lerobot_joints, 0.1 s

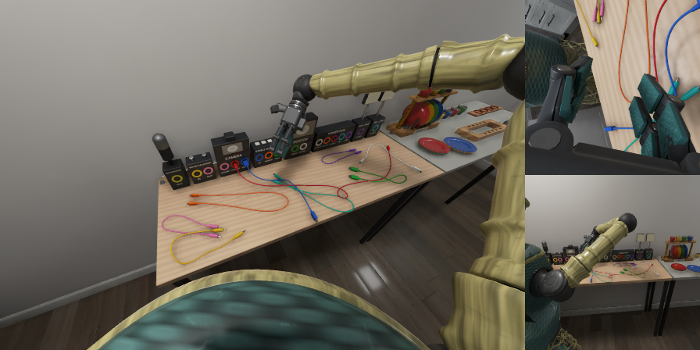R joints 122 28 54 96 -17 -81 -28, 634 -12 1028, -63 35 -70, 67 -20 -71, 56. Torso joints 565. Base. Head 5 46. Camera 131 6 1415, 70 6 -72, 8 -100 0
{"j1.pos": 121.6, "j2.pos": 28.2, "j3.pos": 53.8, "j4.pos": 96.0, "j5.pos": -16.6, "j6.pos": -80.7, "j7.pos": -28.2, "grip.pos": 50, "t1.pos": 564.9, "forward.pos": 0.0, "left.pos": 0.0, "turn_left.pos": 0.0, "pan.pos": 4.5, "tilt.pos": 45.7}

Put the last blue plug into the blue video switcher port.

{"j1.pos": 124.2, "j2.pos": 27.6, "j3.pos": 54.9, "j4.pos": 99.2, "j5.pos": -26.3, "j6.pos": -82.0, "j7.pos": -35.6, "grip.pos": 50, "t1.pos": 564.8, "forward.pos": 0.0, "left.pos": 0.0, "turn_left.pos": 0.0, "pan.pos": 4.5, "tilt.pos": 45.7}
